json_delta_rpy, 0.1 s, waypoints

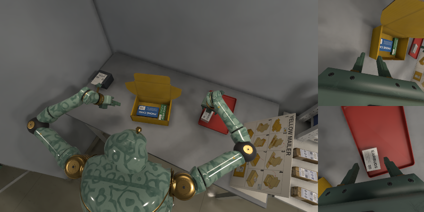R 614 -379 95, 22 -9 -97, -36 -93 1, 73. L 529 208 167, 33 -42 -84, -8 -90 42, 35. Base. Camera 57 -181 1029, 50 12 -86, 17 -98 -4

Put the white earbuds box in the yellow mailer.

{"right": {"position": {"x": -0.9, "y": 1.7, "z": -33.5}, "rotation": {"roll": 0.0, "pitch": 0.2, "yaw": -0.2}}, "left": {"position": {"x": -0.1, "y": 0.2, "z": -0.4}, "rotation": {"roll": 0.5, "pitch": 0.0, "yaw": 0.2}}, "base": {"forward": 0.0, "left": 0.1, "turn_left": 0.0}}
